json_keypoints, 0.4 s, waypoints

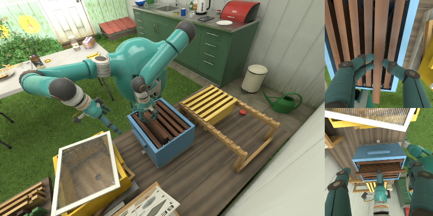R 451 -249 1059, -9 36 -93, -97 -22 1, 126, tips 0 -75 146, 12 74 146, -12 74 146. L 413 -75 940, -1 5 -100, 26 -96 -5, 15, tips 0 15 143, 12 -17 146, -12 -17 146. Base. Camera 933 -159 1528, -68 21 -70, 37 93 -8
{"right": {"points": [461.9, -292.3, 1170.8, 522.4, -232.5, 1059.0, 380.0, -265.1, 1059.9], "thumb": [0.0, -74.6, 145.9], "index": [11.5, 74.1, 146.4], "middle": [-11.5, 74.3, 146.2]}, "left": {"points": [414.6, -81.1, 1060.2, 417.7, -92.1, 939.4, 408.6, -57.9, 941.3], "thumb": [0.0, 15.3, 143.4], "index": [11.5, -17.1, 145.6], "middle": [-11.5, -17.3, 145.9]}, "base": [0.0, 0.0, 0.000]}

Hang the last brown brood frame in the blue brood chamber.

{"right": {"points": [461.8, -292.2, 1171.0, 522.3, -232.4, 1059.2, 379.9, -265.0, 1060.1], "thumb": [0.0, -74.7, 146.0], "index": [11.5, 74.0, 146.5], "middle": [-11.5, 74.2, 146.2]}, "left": {"points": [414.6, -81.0, 1029.4, 416.0, -85.0, 909.0, 410.7, -65.3, 910.1], "thumb": [0.0, -12.1, 127.7], "index": [11.5, 6.8, 134.7], "middle": [-11.5, 6.7, 135.5]}}
